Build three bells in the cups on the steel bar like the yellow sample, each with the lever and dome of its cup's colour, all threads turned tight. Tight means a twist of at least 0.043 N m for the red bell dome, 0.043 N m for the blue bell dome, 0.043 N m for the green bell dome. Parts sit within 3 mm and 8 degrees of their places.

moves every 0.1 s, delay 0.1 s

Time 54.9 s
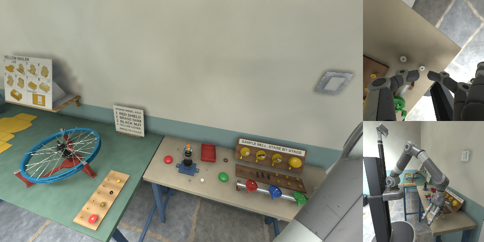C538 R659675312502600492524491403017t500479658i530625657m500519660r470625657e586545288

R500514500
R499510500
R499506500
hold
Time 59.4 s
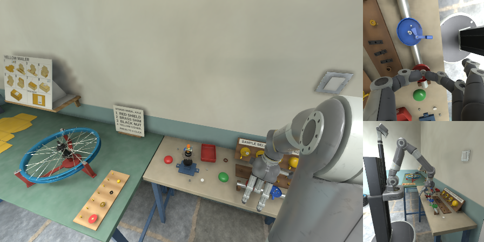C538 R586666337496600493448492415007t500483658i530600674m500513660r470600674e552531278

R500504500
R500503500
R500503500
hold
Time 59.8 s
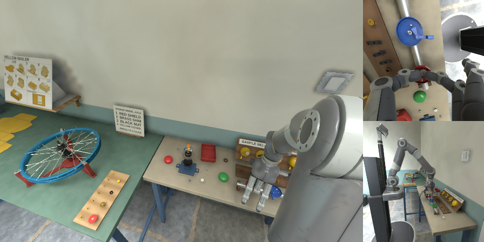C538 R587667337496600493448492415007t500483658i530600674m500513660r470600674e552531280

hold
R500500500
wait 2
R500502500
R500503500
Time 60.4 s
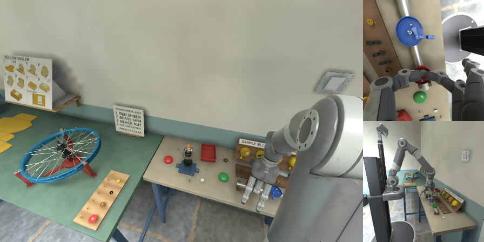C538 R586668337496600493448492415007t500483658i530600674m500513661r470600674e552531280

R500503500
hold
hold
hold
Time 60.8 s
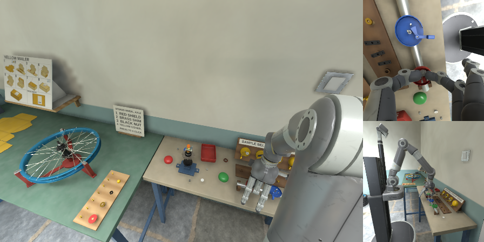C538 R586669337496600493448492415007t500483658i530600674m500513661r470600674e552531281

hold
hold
Rt500502498m500496498
R501499500t500501500m500499500
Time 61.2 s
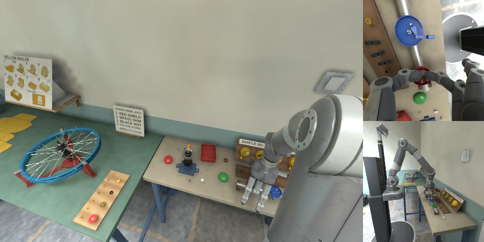C538 R586669337496600493448492415007t500483658i530600674m500513661r470600674e552531281

R500498500501501500500t500499500m500501500
R500497501501502500500t500497500m500503500
R499497502501504499500t500496500m500504500
R498498503501506499500t500497500i500511494r500511493
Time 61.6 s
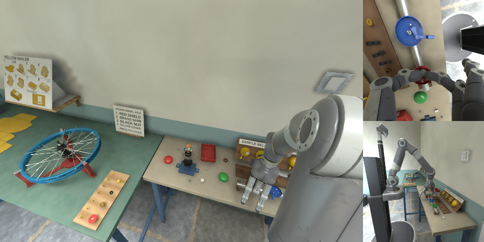C538 R587668337496600494446493416010t500482658i530600674m500515661r470600674e552531280

R497499502502507499500t500499500i500516490r500516490
R498499502502507499500i500516489r500516489e492499499
R498499502502506499500i500513490m500500499r500513490e486500503
R497500503502506498500i500509492r500509493e483501504
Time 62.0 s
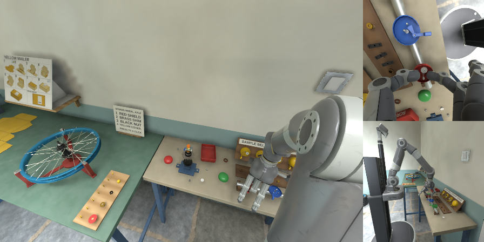C538 R586667338497600497438496422014t500480658i530616664m500517661r470616664e548531279

R498500502501507498500i500506495r500506495e481501506
R498500502501507498500r500503497e478502507
R498500503502507498500e477503507
R497500503502507498500i500501499r500504496e477504507
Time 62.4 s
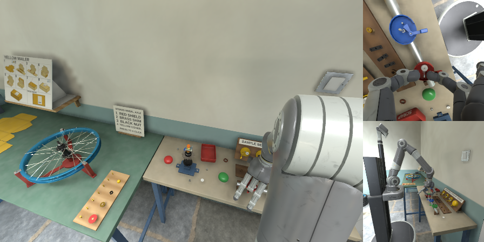C538 R585667339500600499430499429014t500480658i530624657m500517660r470621660e539532282

R498499503502507498500r500503497e478504507
R498500502501507498500r500503497e479505507
R498500502501507498500r500503497e479506507
R498501503502506498500r500503497e482506506
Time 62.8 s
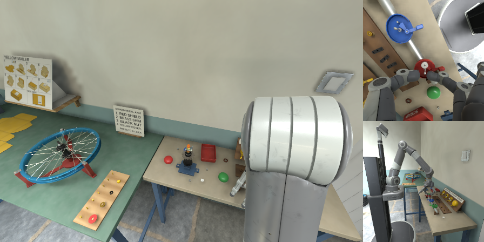C538 R584667340502600501423503436014t500480658i530625657m500517660r470620661e532533284

R499502503502505499500r500503497
R500504501r500503497e491505507
R500504500r500503497e490505508
R499503499r500503497e492504505
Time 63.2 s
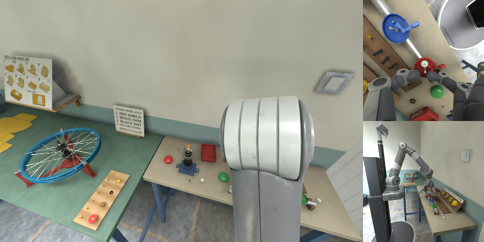C538 R583668341504600503419505442014t500480658i530625657m500517660r470617663e525536288

Re494503503
R500501498r500505496
Rm500501501r500506495e494502502
R500499499
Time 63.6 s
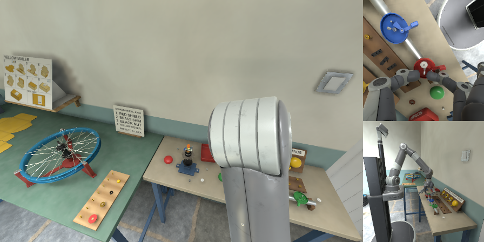C538 R583669341504600503419505442013t500480658i530625657m500516659r470616665e523536288

R500498499r500505496e492503503
R500497500m500502501r500505496e490504503
R500496500r500505496e491503502
R500496500m500501500r500503497e493502501
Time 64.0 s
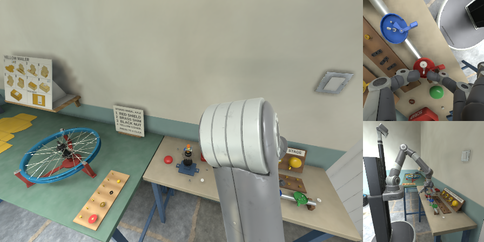C538 R583668341504600503419505442014t500480658i530625657m500518660r470622659e519538290

R500497500m500499500e494503502
Re496503502
hold
hold
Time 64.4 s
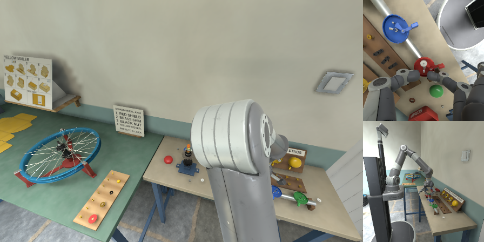C538 R583667341504600503419505442014t500480658i530625657m500517660r470624657e517539290

R500493500t500499500m500502500e494501499
R501486500e488503498
R507485499e490505502
R516487497499499500500e497505507
